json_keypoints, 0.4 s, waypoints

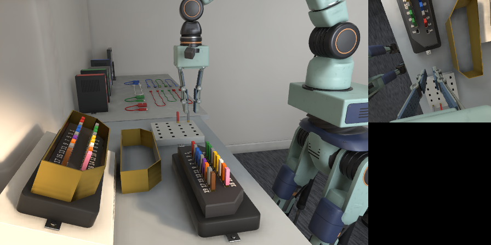R 473 -37 162, 1 1 -100, 100 -1 1, 20. Base. Camera 675 810 394, -20 -93 -31, -98 21 -1
{"arm": {"points": [472.0, -38.5, 281.9, 452.7, -37.2, 161.7, 492.6, -37.7, 162.0]}, "base": [0.0, 0.0, 0.000]}

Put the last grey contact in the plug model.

{"arm": {"points": [442.9, -184.2, 274.4, 423.6, -183.5, 154.3, 463.5, -184.0, 154.5]}, "base": [-0.1, 0.0, 0.000]}
